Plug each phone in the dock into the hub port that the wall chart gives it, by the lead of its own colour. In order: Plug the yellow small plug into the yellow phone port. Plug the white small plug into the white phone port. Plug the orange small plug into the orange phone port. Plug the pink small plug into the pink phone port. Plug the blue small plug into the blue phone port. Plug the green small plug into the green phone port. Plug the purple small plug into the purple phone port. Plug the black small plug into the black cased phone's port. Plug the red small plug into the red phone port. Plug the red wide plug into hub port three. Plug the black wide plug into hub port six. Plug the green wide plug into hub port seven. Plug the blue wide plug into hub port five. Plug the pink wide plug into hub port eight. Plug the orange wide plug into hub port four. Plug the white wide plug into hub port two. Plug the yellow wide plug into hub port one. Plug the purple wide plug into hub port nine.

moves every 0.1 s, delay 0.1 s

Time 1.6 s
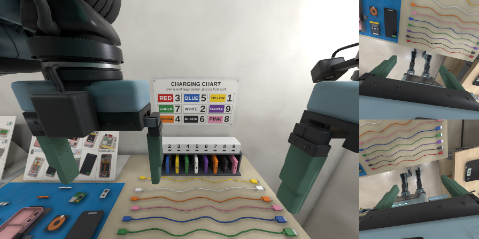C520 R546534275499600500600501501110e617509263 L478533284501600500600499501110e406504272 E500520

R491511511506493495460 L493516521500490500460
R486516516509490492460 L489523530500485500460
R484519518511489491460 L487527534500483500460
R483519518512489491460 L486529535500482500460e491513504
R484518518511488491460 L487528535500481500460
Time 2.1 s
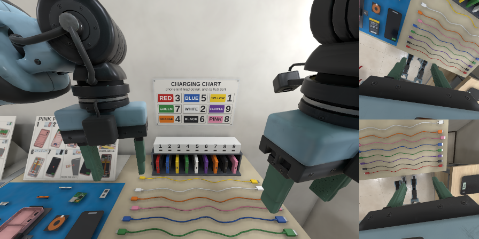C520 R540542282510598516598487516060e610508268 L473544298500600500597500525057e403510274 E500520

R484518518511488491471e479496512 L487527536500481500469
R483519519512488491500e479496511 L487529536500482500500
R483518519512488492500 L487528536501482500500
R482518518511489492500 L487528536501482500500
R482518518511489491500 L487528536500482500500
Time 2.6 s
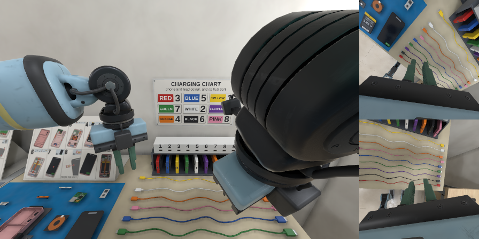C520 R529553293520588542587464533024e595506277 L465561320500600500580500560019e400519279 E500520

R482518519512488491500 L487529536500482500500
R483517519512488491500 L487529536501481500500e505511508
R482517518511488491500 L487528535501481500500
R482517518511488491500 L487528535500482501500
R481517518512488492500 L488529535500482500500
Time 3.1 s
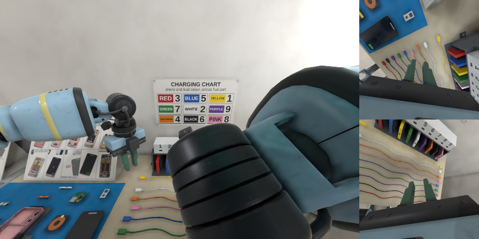C520 R520562302522574563572444540024e584508282 L458576338500600500557500582019e402525283 E500520

R481517518512488492500 L489530533501482500500
R481517517511488491500 L491530530500481500500
R481517517511488491500 L493531526500481500500
R481516517512488491500 L496533522501482501500
R481516517512488491500 L498534517501483501500
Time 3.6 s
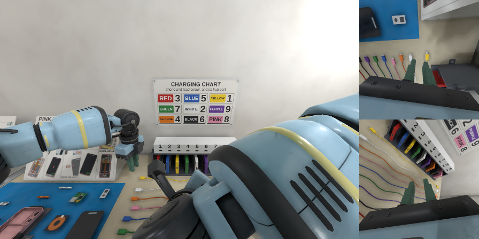C520 R510572312517555582552424540024e571511286 L452592354500600499525501597019e409535289 E500520

R480517517511488491500 L499531512500484500500
R480517517511489492500 L500523508500488500500
R480516516511489492500 L500515505500493500500
R481515515511488491500 L501507502501497500500
R482515513510489492500 L500502501501499500500
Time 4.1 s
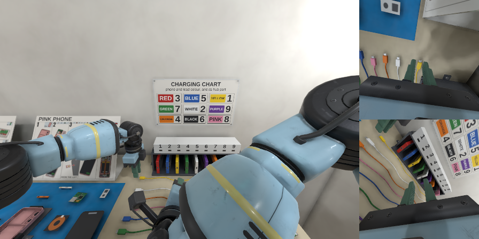C520 R499581321505534594530410531024e556515288 L452605359500600499503501600019e415543292 E500520

R486511510508492494500
R491507506505495496500 L500500500
R496503503
hold
hold
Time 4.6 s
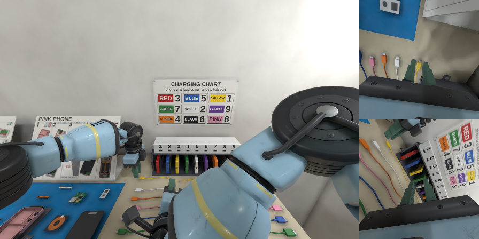C520 R494585325497524597519405524024e548518288 L452605360500600500502500600019e414543292 E500520

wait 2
E500508
E500530
E500554
E500567
E500557
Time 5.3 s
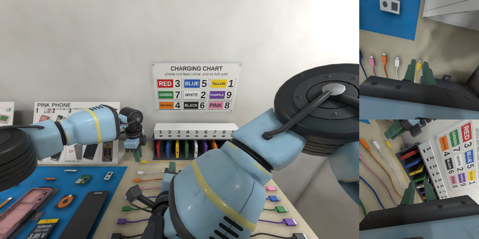C528 R494582326497524597519405524024e548515289 L452602360500600500502500600019e414540293 E500528

hold
hold
hold
hold
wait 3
L500503501500505500505
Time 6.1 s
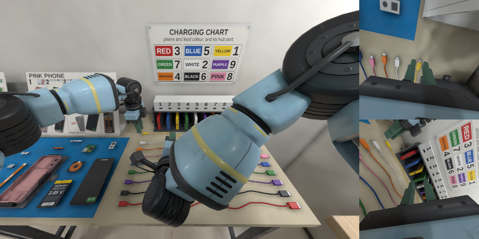C537 R494579327497524597519405524024e548512290 L452599361500600500502500600019e414537294 E500537

L501506502500510500500
L501509503500513500500
L500510503500515500500
L500508502500512500500
L500506501500508500500
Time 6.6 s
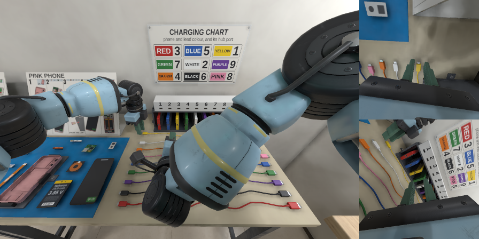C537 R494579327497524597519405524024e548512290 L452602362500600500521500598024e416539294 E500537

L500508501
L501510500e502503501
L501510500e502502501
L500511500e501503500
hold
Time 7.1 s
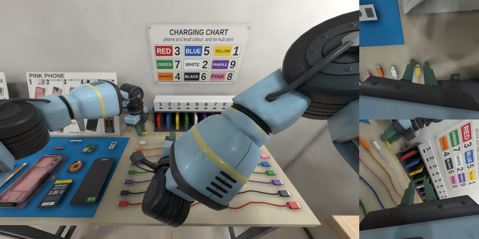C537 R494578327497524597519405524024e548512290 L452605363500600501528499596023e416540295 E500537

hold
L500511499
hold
hold
L500502499
L500493499
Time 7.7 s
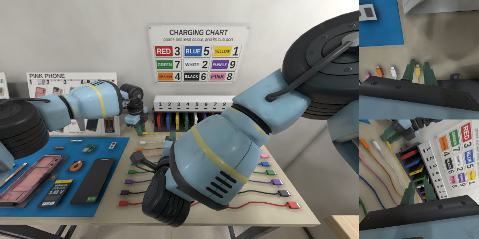C537 R494579327497524597519405524024e548512290 L452605363500600501527499596024e416540295 E500537

L500488499
L499487498500501500500
L499493498
hold
hold
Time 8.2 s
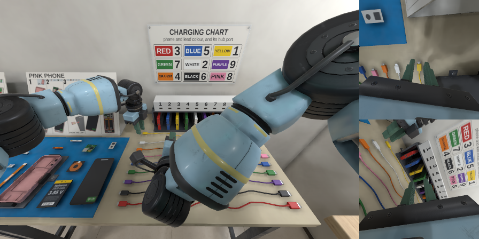C537 R494578327497524597519405524024e548512290 L452601362499600500529500596024e416538294 E500537

hold
hold
L501505502
L501510504500499500500
L501512503
L500511501
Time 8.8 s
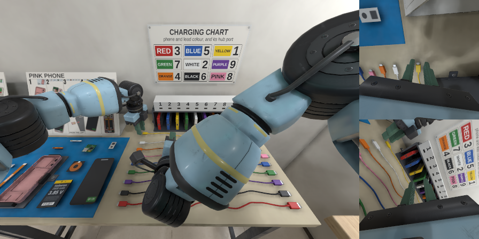C537 R494579327497524597519405524024e548512290 L452603363499600500528500596024e417539295 E500537

L499511500
L499511499
R500501501 L499511499499500500500
hold
hold
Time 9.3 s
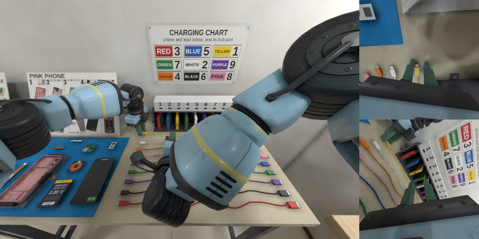C537 R494579327497524597519405524024e548512290 L452605364500600501528499596024e417541295 E500537

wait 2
L499501500
L499493500
L499488500499501500500
L500487498
L500493499500501500500
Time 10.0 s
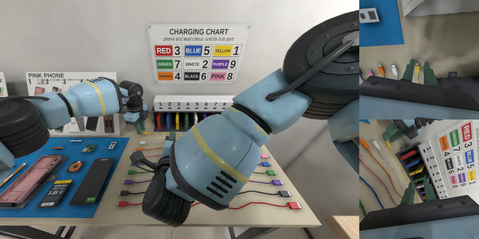C537 R494578327497524597519405524024e548512290 L452602363500600500529500596024e417539295 E500537

L500498500
hold
hold
hold
L500505500500499500500
L501510500500498500500
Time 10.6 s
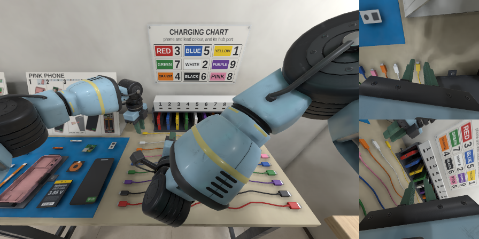C537 R494579327497524597519405524024e548512290 L452601363500600500529500596024e417538295 E500537

L501513500
L501512500
L500511500
L500511499
hold
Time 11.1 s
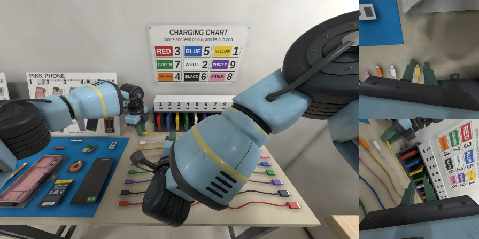C537 R494578327497524597519405524024e548512290 L452606363500600501527499596024e417541295 E500537

hold
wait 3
L500502500
L500493500
L499488500
L499487499500501500500
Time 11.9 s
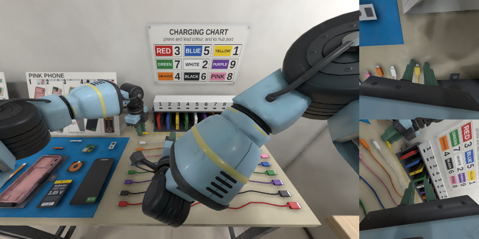C537 R494579327497524597519405524024e548512290 L452604363500600500527500596024e417539294 E500537

hold
hold
hold
hold
hold
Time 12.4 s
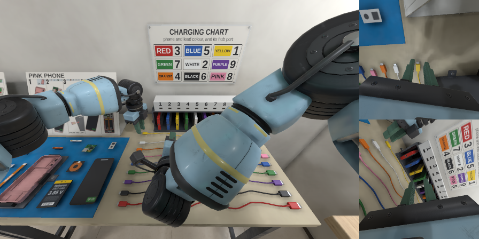C537 R494579327497524597519405524024e548512290 L452601363500600500528500596024e416539294 E500537

L500504500
L500509501
L500512501
L500512500
L500511500
L500511500
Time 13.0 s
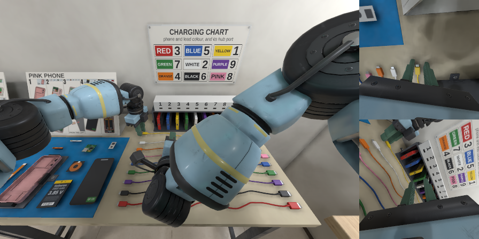C537 R494579327497524597519405524024e548512290 L452605363499600500528500596023e417541295 E500537

hold
hold
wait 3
L500502500
L500494500
L500488500
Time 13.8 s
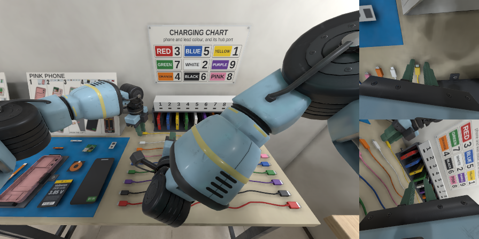C537 R494579327497524597519405524024e548512290 L452605363500600501528499596024e416541295 E500537

L500487499500501500500
L500493498
hold
hold
hold
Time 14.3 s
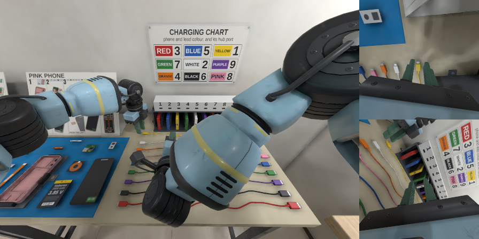C537 R494578327497524597519405524024e548512290 L452601363499600500529500596024e416539294 E500537

hold
L502501501500499500500
L504502501500497500500
L503506500
L501510500
L500511500
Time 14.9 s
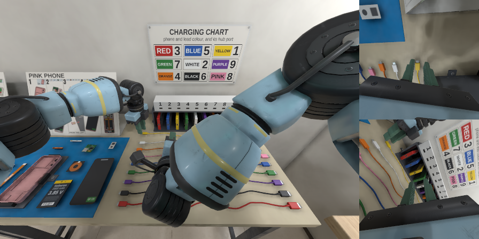C537 R494579327497524597519405524024e548512290 L453603363499600500527500596024e417540295 E500537

L500509500
L500505500
hold
hold
hold
hold
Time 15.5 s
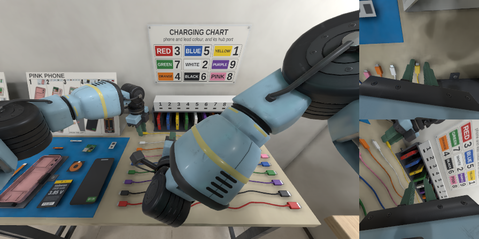C537 R494579327497524597519405524024e548512290 L453605363499600501527500596024e417541295 E500537

L500502500
L500501499499500500476e501498500
Le501498500
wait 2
R500500499 L500499499
R502500494 L500489499
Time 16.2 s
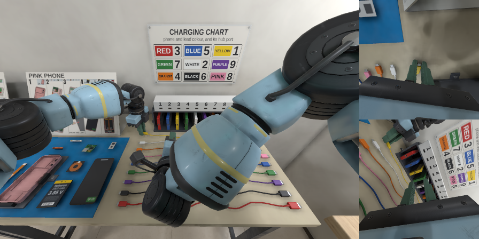C537 R494579327497524597519405524024e548512290 L453605363500600500527500596012e417541295 E500537

R503500489 L501476497500501500500
R503500491 L506468486498503501500
L511466475496505502500
R500500500 L517469469495507502500
L523473468494509503500
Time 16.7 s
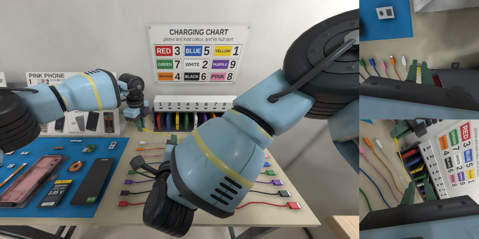C537 R495579323497524597519405524024e548511290 L456593357498600497531503595012e415533293 E500537

L531480471492511504500e519483501
L538485476491512505500e532488504
L542489480491513505500
L542493482491513504500
L539495482492511504500
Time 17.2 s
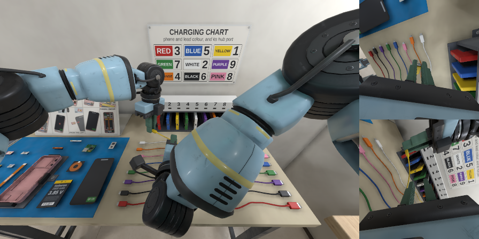C537 R495579324497524597519405524024e548512290 L473583342489598485549519585012e426526295 E500537

L533497481493509503500
L523498484495507502500
L514499489498504501500
L507500494499502501500
hold
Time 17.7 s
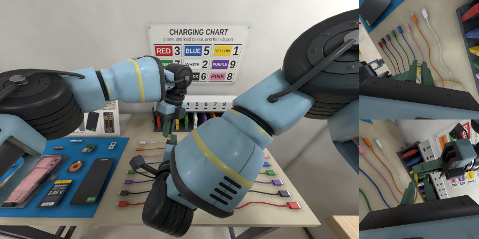C537 R495579324497524597519405524024e548511290 L489581333481595476560531574012e442527296 E500537

hold
hold
hold
R500506506
R500511513
R500510515
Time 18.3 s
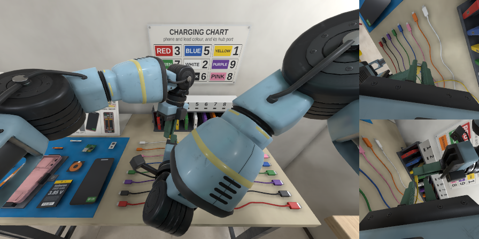C537 R495579325497524597519405524024e548512290 L490581333480595476560531573012e442527296 E500537

R500505513
R500502507
hold
R500500500
R500500500500499500476
